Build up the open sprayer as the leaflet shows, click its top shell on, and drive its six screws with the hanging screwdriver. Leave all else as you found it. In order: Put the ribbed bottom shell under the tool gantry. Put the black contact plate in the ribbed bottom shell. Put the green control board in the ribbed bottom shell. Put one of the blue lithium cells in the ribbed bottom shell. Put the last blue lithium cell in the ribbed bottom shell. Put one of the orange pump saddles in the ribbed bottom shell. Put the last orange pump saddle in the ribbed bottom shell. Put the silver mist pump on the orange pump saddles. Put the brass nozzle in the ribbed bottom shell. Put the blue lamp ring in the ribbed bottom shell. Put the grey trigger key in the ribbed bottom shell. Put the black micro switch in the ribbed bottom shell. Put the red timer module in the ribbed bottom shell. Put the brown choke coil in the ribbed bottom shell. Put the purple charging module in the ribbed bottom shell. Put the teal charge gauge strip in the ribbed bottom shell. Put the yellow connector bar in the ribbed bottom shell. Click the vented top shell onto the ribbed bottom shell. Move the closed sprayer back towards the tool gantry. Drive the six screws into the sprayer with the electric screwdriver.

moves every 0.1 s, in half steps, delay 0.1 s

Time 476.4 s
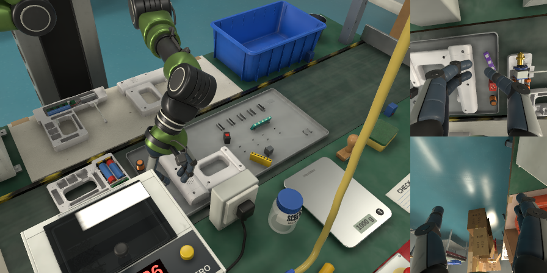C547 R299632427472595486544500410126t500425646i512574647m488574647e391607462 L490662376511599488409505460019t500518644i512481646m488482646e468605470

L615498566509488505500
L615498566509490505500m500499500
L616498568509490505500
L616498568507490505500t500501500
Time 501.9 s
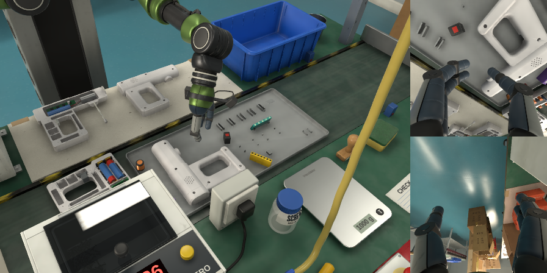C547 R299618427472595486544500410126t500425646i512574647m488574647e391593462 L503662413501600501474502404032t500525645i512476647m488476647e457600499

L582508538500444500500
L570512533502456500500
L553514525502468500500
L530510515502482500500
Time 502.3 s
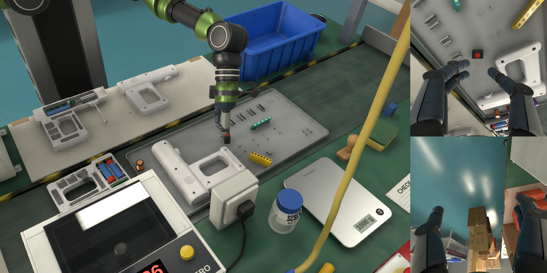C547 R299618427472595486544500410126t500425646i512574647m488574647e391593462 L517663419499600502506502400032t500525645i512476647m488476647e458600499

L513506507500492498500
L502502502500498498500
L498500502
hold
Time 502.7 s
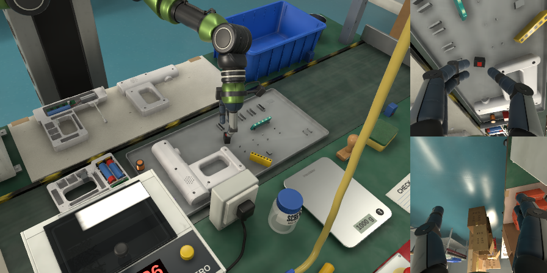C547 R299618427472595486544500410126t500425646i512574647m488574647e391593462 L520665420500600502511502401032t500525645i512476647m488476647e459600499

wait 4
L498498500
hold
L498498500
hold
hold
L498516500
L500534500500498500500
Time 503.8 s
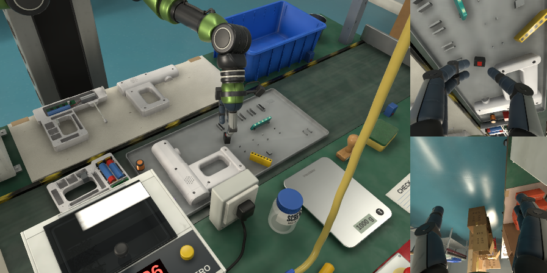C547 R299618427472595486544500410126t500425646i512574647m488574647e391593462 L520665420500600502511502401032t500525645i512476647m488476647e459600499

L500544500
L500542500
L498528502
L498512502
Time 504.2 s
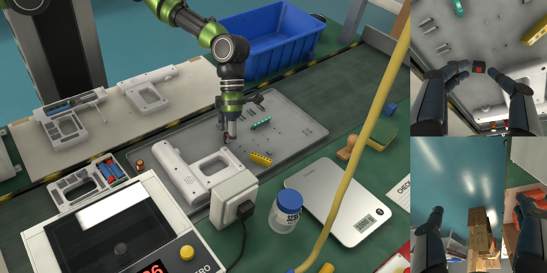C547 R299618427472595486544500410126t500425646i512574647m488574647e391593462 L520672420499600503512503401032t500525645i512476647m488476647e460599498

hold
hold
Lt500496500i500504500m500505500
Lt500495500i500505500m500506500
Lt500495500i500505500
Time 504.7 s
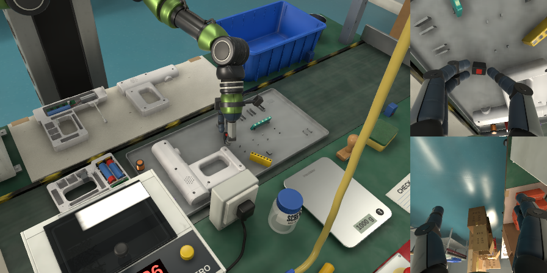C547 R299618427472595486544500410126t500425646i512574647m488574647e391593462 L520673420500600502512502401028t500523645i512478647m488478647e460599498

Lt500495500i500505500m500506500
Lt500499500i500505500
Lt500497499i500502499m500503499
Lt500492497i500505498m500505498
Lt500488495i500507497m500507496
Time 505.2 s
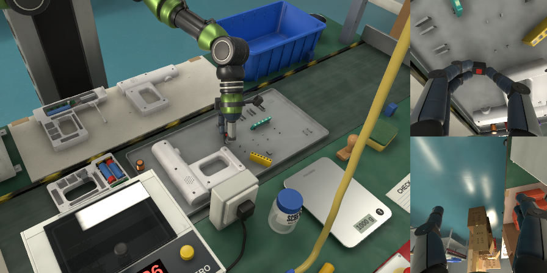C547 R299618427472595486544500410126t500425646i512574647m488574647e391593462 L520673420500600502512502401021t500521646i512482647m488483647e460599498

Lt500489496
Li500508497m500509497
Li500509497
hold
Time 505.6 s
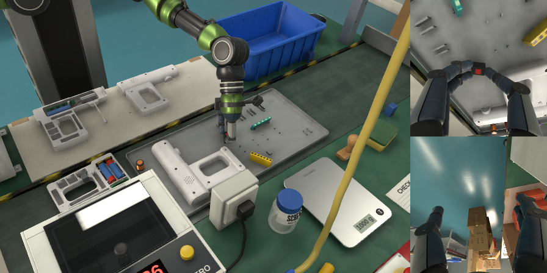C547 R299618427472595486544500410126t500425646i512574647m488574647e391593462 L520673420500600502512502401019t500519645i512482646m488483646e460599498

hold
L498474502
L494448499500502500500
L473428491500508500500
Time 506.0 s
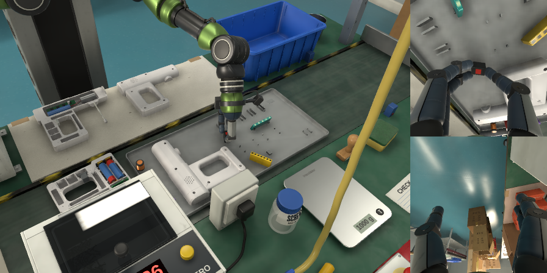C547 R299618427472595486544500410126t500425646i512574647m488574647e391593462 L520671420500600502512502401019t500519645i512482646m488483646e460599498

L446426481500518500500
L414446469500526500500
L391468459500532500500
L379490454500536500500
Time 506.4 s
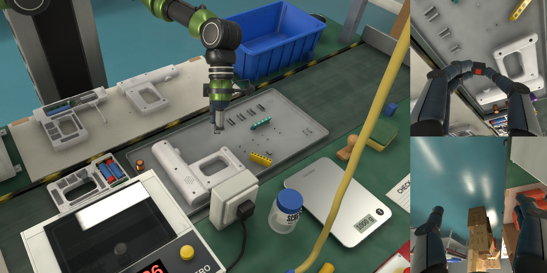C547 R299618427472595486544500410126t500425646i512574647m488574647e391593462 L507659415501600502498502400019t500519645i512482646m488483646e456600501

L377498454498540502500
L376502452498542502500
L374502453498544502500
L374504453500544502500
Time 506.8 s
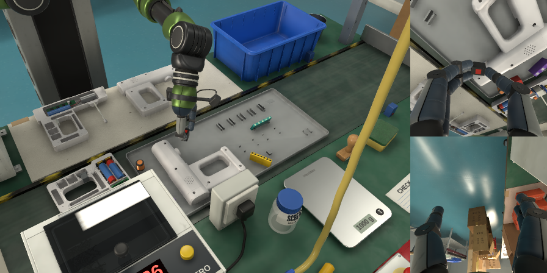C547 R299618427472595486544500410126t500425646i512574647m488574647e391593462 L488659408501600502477502403019t500519645i512482646m488483646e454600502

L374504453500544502500
L374504453500544502500
L374502453498544500500
L374502453498544500500
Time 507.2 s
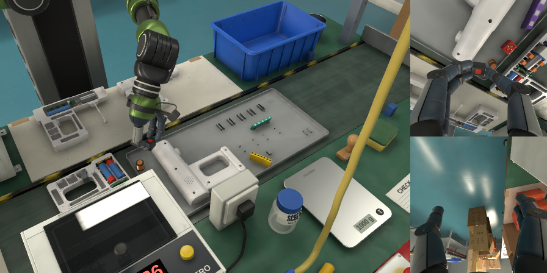C547 R299618427472595486544500410126t500425646i512574647m488574647e391593462 L466660400502600502452503412019t500519645i512482646m488483646e454600499

L376502452498542502500
L379502454500540502500
L383504456500536502500
L395506461500530502500
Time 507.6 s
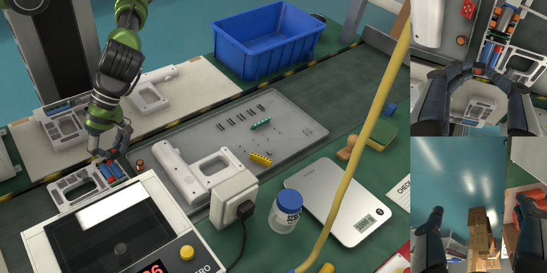C547 R299618427472595486544500410126t500425646i512574647m488574647e391593462 L442661391502600502429503429019t500519645i512482646m488483646e453598488

L410510467500522502500
L429514475498516502500
L448516481498512502500
L471512489
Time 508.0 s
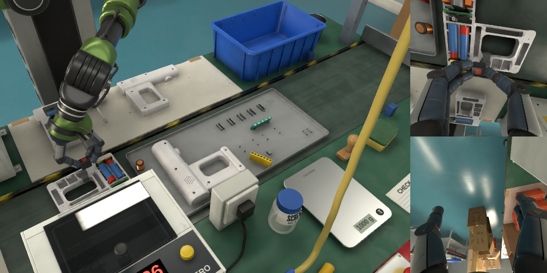C547 R299618427472595486544500410126t500425646i512574647m488574647e391593462 L428663385502600501422502438019t500519645i512482646m488483646e450597481

L488506497
hold
hold
hold
hold
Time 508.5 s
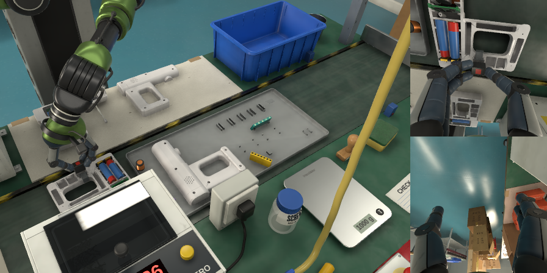C547 R299618427472595486544500410126t500425646i512574647m488574647e391593462 L426664385502600501421502439019t500519645i512482646m488483646e450596480

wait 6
L500498502
hold
hold
L500504504502498496500
L498508504503496494500
L498512502
L498512502
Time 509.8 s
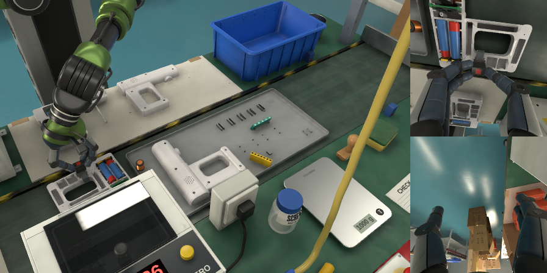C547 R299618427472595486544500410126t500425646i512574647m488574647e391593462 L427665385503600502422504438019t500519645i512482646m488483646e449596480

L500516502
L500518504
L500518502
L500516502
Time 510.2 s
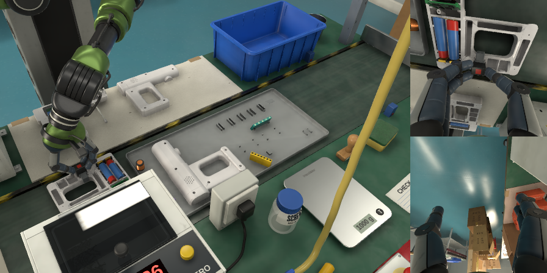C547 R299618427472595486544500410126t500425646i512574647m488574647e391593462 L426668385504600503422505438019t500519645i512482646m488483646e449596479

hold
L500504502
hold
hold
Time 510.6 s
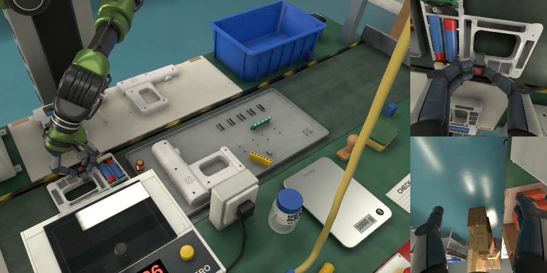C547 R299618427472595486544500410126t500425646i512574647m488574647e391593462 L426670385504600503422505438019t500519645i512482646m488483646e449596478

Lt500495499i500505499m500504499
Lt500501500i500501500m500501500
Lt500501500i500498500m500499500
Lt500502500i500497500m500497500
Lt500503500i500496500m500496500
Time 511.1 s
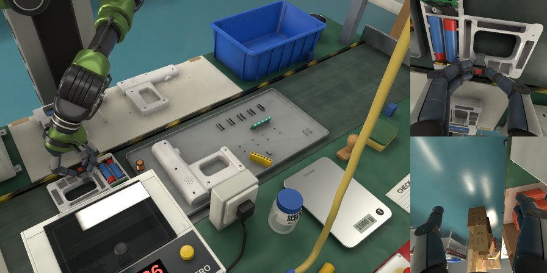C547 R299618427472595486544500410126t500425646i512574647m488574647e391593462 L426670385504600503422505438022t500521645i512481647m488482647e449596478

hold
Lm500497500
Lt500501500i500499500
L500494502t500501500i500499500m500498500
L500488502
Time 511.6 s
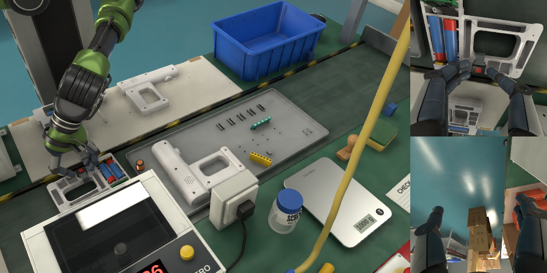C547 R299618427472595486544500410126t500425646i512574647m488574647e391593462 L426670385504600503422505438029t500524645i512477647m488477647e449596478

L500480502
L500474502
L500476504
L500484502
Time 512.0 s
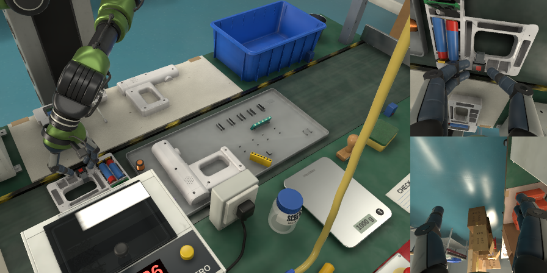C547 R299618427472595486544500410126t500425646i512574647m488574647e391593462 L426667385504600503422505438031t500524645i512476647m488476647e449596479

L500492502
hold
hold
hold
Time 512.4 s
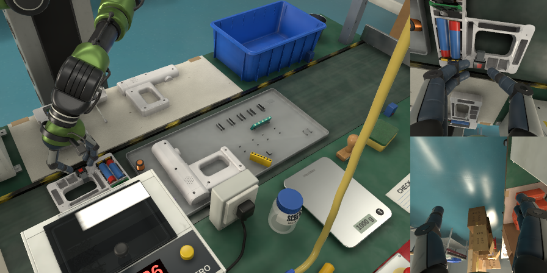C547 R299618427472595486544500410126t500425646i512574647m488574647e391593462 L427665385504600503422505438031t500524645i512476647m488476647e449596479

L516484500500516500500
L534470500500532502500
L554472498500548502500
L566484501500558502500
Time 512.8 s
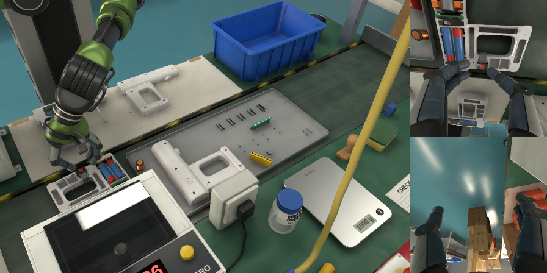C547 R299618427472595486544500410126t500425646i512574647m488574647e391593462 L430662385504600502415505447031t500524645i512476647m488476647e450596479

L570494501500564502500
L568498499500566504500
L564498499500568504500
L562498500500568502500
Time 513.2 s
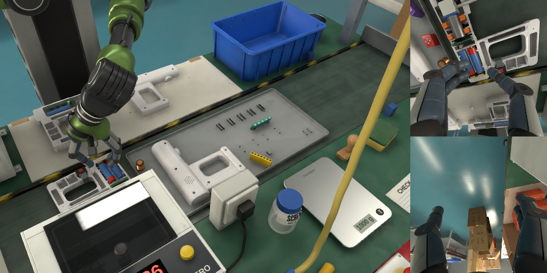C547 R299618427472595486544500410126t500425646i512574647m488574647e391593462 L442661384503600501402503483031t500524645i512476647m488476647e453594474

L562498500500568502500
L562498500500566500500
L564498497500566500500
L566500499500566500500
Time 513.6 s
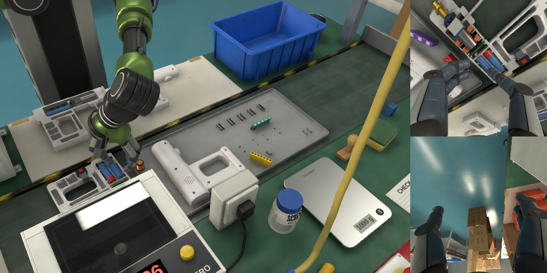C547 R299618427472595486544500410126t500425646i512574647m488574647e392593462 L453661384502600499403502524031t500524645i512476647m488476647e457591465

L568504499500566500500
L570506501500564500500
L564512499500556500500
L552514501500544500500
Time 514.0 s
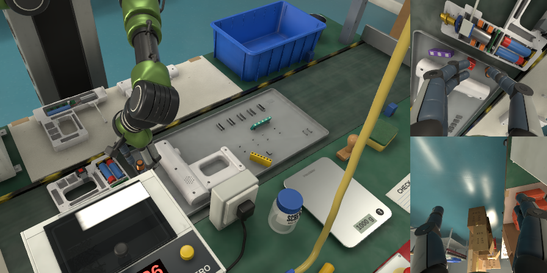C547 R299618427472595486544500410126t500425646i512574647m488574647e392593462 L465662383501600498420502559031t500524645i512476647m488476647e462586457

L532510501500526500500
L516504502
hold
hold
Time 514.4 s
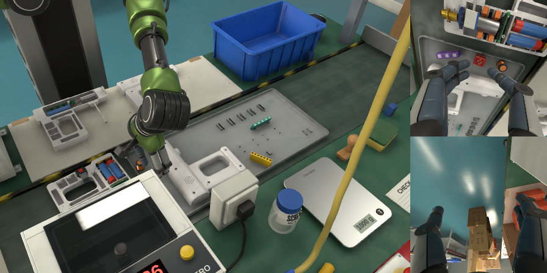C547 R299618427472595486544500410126t500425646i512574647m488574647e392593462 L471664383500600498430502571031t500524645i512476647m488476647e465583452

hold
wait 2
L500518502
L500536502500498498500
L500548504
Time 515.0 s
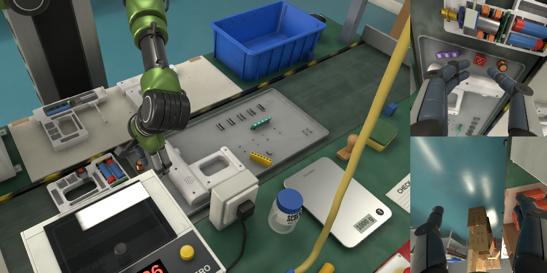C547 R299618427472595486544500410126t500425646i512574647m488574647e392593462 L471665383501600498430502571031t500524645i512476647m488476647e465582452

L500544504
L500528504
L500512502
hold
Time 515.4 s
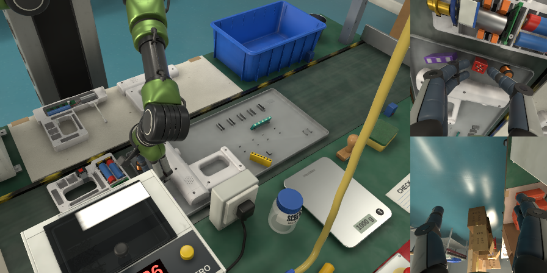C547 R299618427472595486544500410126t500425646i512574647m488574647e392593462 L471673383502600498429502570031t500524645i512476647m488476647e466579448

hold
hold
Lt500496500i500505500m500506500
hold
Lt500496500i500505500
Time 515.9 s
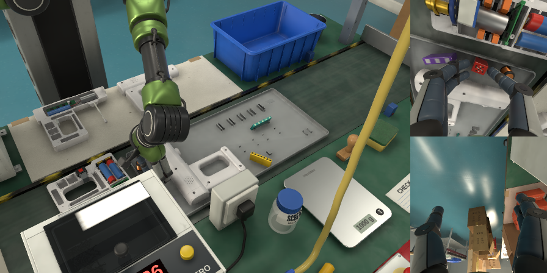C547 R299618427472595486544500410126t500425646i512574647m488574647e392593462 L471673383502600498429503570029t500524645i512477647m488477647e466579448

Lt500496500i500505500m500506500
Lt500496500i500505500
Lt500499500i500501500m500501500
Lt500497498i500504498m500502498
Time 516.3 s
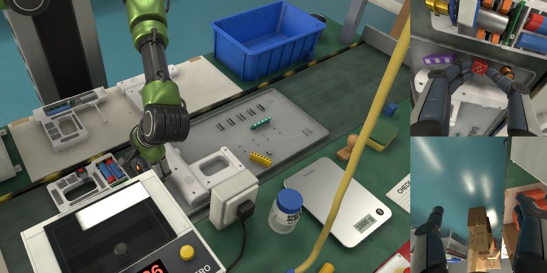C547 R299618427472595486544500410126t500425646i512574647m488574647e392593462 L471673383502600498429503570019t500519646i512482647m488485647e466579448

Lt500493497i500507497m500505498
Lt500490496i500509496m500507497
Li500509497m500505498
Lt500492498i500510497m500503499
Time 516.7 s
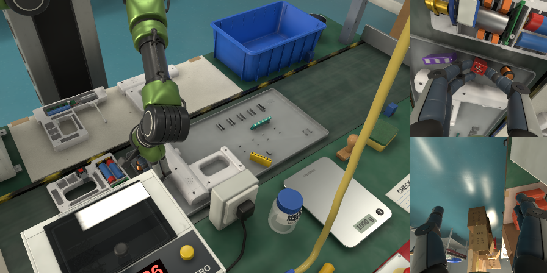C547 R299618427472595486544500410126t500425646i512574647m488574647e392593462 L471673383502600498429503570014t500517644i512482647m488490644e466579448

Li500511497
Li500512496
Li500513496m500501500
hold
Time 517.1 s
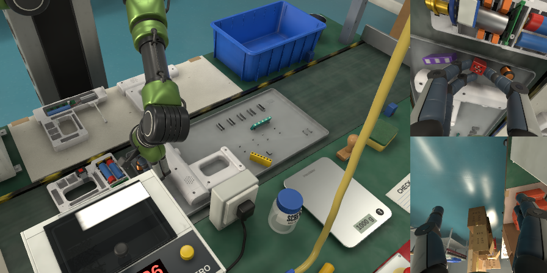C547 R299618427472595486544500410126t500425646i512574647m488574647e392593462 L471673383502600498429503570013t500516644i512481647m488492644e466579448

hold
L498472502
L496446500500498500500
L482432500496494498500
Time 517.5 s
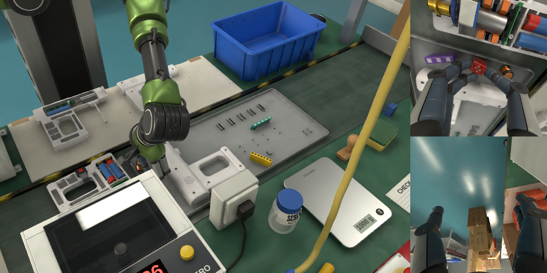C547 R299618427472595486544500410126t500425646i512574647m488574647e392593462 L471671383502600498429503570012t500516644i512481647m488492644e465580448

L462434498492492499500
L423450496496492500500
L392468489504492502500
L368486486506492501500
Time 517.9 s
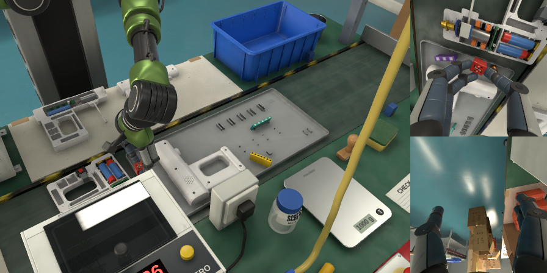C547 R299618427472595486544500410126t500425646i512574647m488574647e392593462 L463661382502600495426505567012t500516644i512481647m488492644e462586456

L362498484504488502500
L362504486500488502500
L366506488500488502500
L380508488500490502500
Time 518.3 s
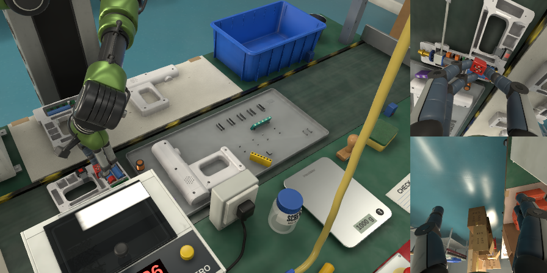C547 R299618427472595486544500410126t500425646i512574647m488574647e392593462 L439660380502600498422503562012t500516644i512481647m488492644e453585454

L396512491500490502500
L419516492
L441518496498496500500
L466512498498498500500
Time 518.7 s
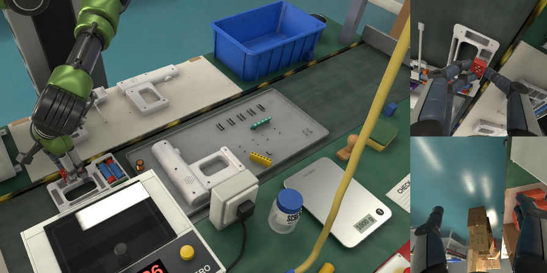C547 R299618427472595486544500410126t500425646i512574647m488574647e392593462 L420663378502600499419502558012t500516644i512481647m488492644e445582450

hold
hold
hold
hold
hold
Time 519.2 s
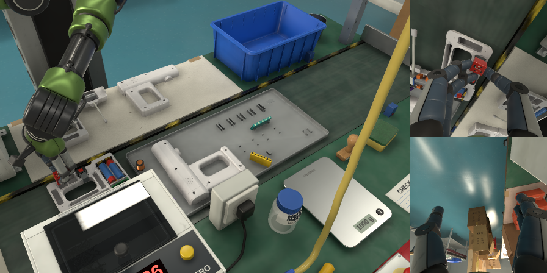C547 R299618427472595486544500410126t500425646i512574647m488574647e392593462 L418664378502600498418502558012t500516644i512481647m488492644e444581450

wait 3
L498504504496496496500
L498508504491492493500
L497514506491492493500
L498514504i500514495
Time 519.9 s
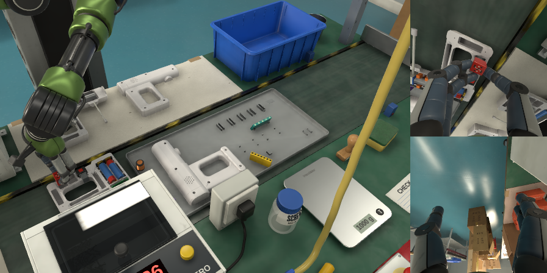C547 R299618427472595486544500410126t500425646i512574647m488574647e391593462 L418665378504600496417506555012t500516644i512481647m488492644e444583452

L500516504498496498500
L500518502
L500518502
L500514502
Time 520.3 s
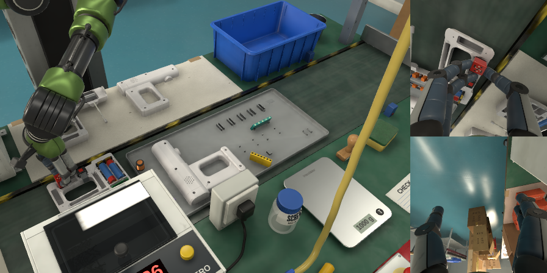C547 R299618427472595486544500410126t500425646i512574647m488574647e391593462 L418668378506600494416508553012t500516644i512481647m488492644e443583452

L500508502
hold
hold
hold
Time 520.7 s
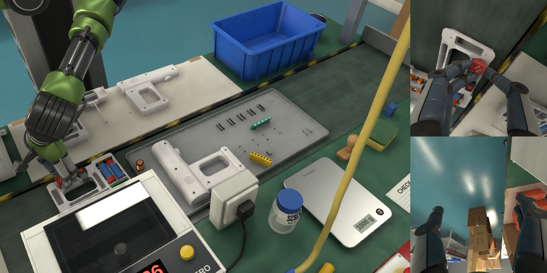C547 R299618427472595486544500410126t500425646i512574647m488574647e392593462 L418670378506600494416508553012t500516644i512481647m488492644e443582451

Lt500497499i500507498
Lt500499500i500501500
Lt500502500i500499500m500498500
Lt500503500i500497500m500497500
Lt500504500i500496500m500495501
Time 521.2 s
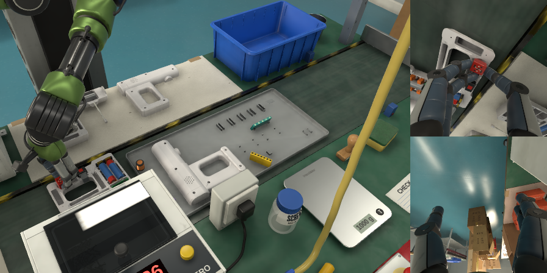C547 R299618427472595486544500410126t500425646i512574647m488574647e391593462 L418670378506600494416508553014t500517645i512480647m488492644e443582451

Lt500506500i500495499m500490501
Lt500504501i500498500m500489502
Lm500491502
Li500501500m500494502
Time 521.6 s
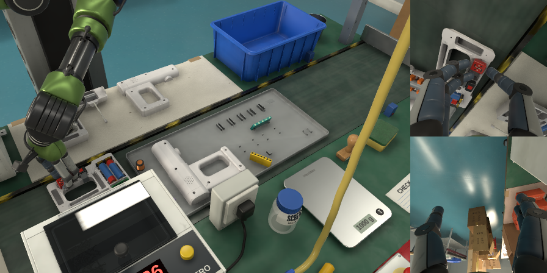C547 R299618427472595486544500410126t500425646i512574647m488574647e392593462 L418670378506600494416508553026t500523645i512476647m488483645e443582451

Lt500501500
L500494502m500498500
L502488502
L502480502
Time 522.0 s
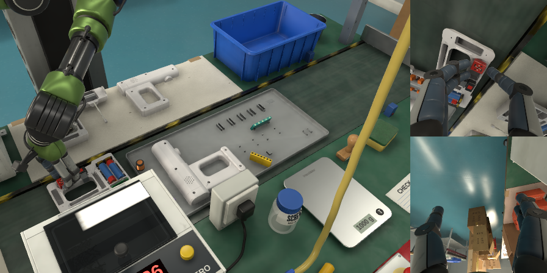C547 R299618427472595486544500410126t500425646i512574647m488574647e392593462 L418670378506600494416508553030t500524646i512477647m488477647e443582451

L502474502
L502474502
hold
hold
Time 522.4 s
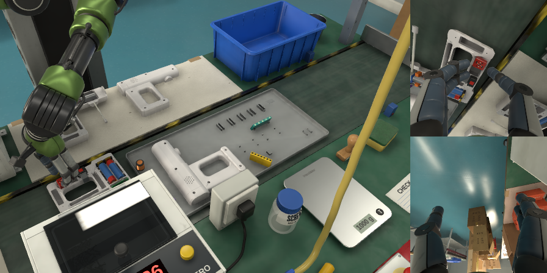C547 R299618427472595486544500410126t500425646i512574647m488574647e391593462 L418666378506600494416508553031t500525645i512477647m488477646e444584453

hold
hold
L513484507498504502500t500498499i500503499m500501500
L532470515495510507500t500494498i500505498m500504499
L563472526489520511500t500498500i500502500m500501500
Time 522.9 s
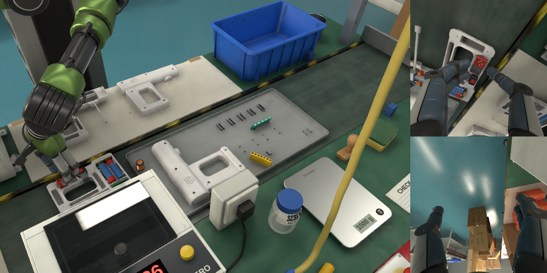C547 R299618427473595486544500410126t500425646i512574647m488574647e392593462 L420663378504600493417507555027t500522645i512479646m488478646e445585455

L590484537483528514500t500495499i500504499m500504499
L609494545478536516500t500502501i500498501m500499501
L618498548474540519500
L616500548472542519500
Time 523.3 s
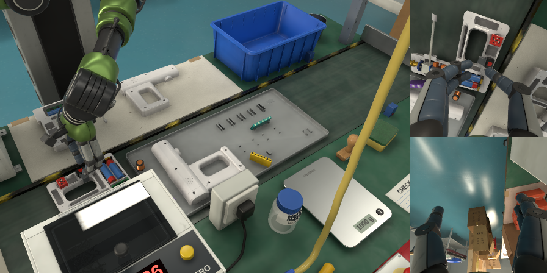C547 R299618427472595486544500410126t500425646i512574647m488574647e392593462 L434661383494598483426507567024t500521645i512480646m488479646e451591465

L611500547472540517500
L599504540475532513500
L584508536479526508500
L563514528484518504500
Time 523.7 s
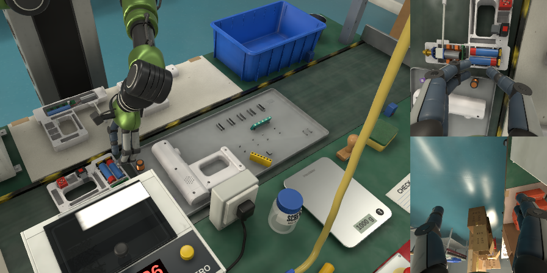C547 R299618427472595486544500410126t500425646i512574647m488574647e391593462 L455662391477592469443513581027t500523645i512478647m488479647e459595477

L548516519490512501500
L527510511494506501500
hold
hold
